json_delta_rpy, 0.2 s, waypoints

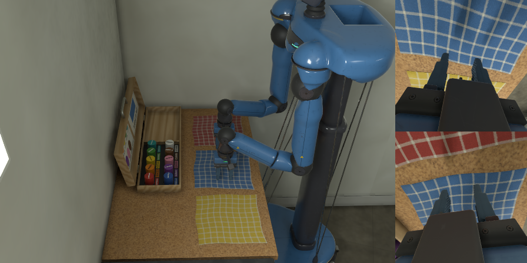R 336 -75 868, 1 0 -100, -100 2 -1, 45. L 348 137 869, 0 0 -100, -100 2 0, 44. Base. Camera 513 1513 2154, -3 -80 -60, -100 3 1

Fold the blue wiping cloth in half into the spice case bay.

{"right": {"position": {"x": -1.8, "y": -1.0, "z": -12.5}, "rotation": {"roll": 0.0, "pitch": 0.0, "yaw": -2.1}}, "left": {"position": {"x": 0.9, "y": 2.6, "z": -12.7}, "rotation": {"roll": 0.0, "pitch": 0.0, "yaw": -2.1}}}
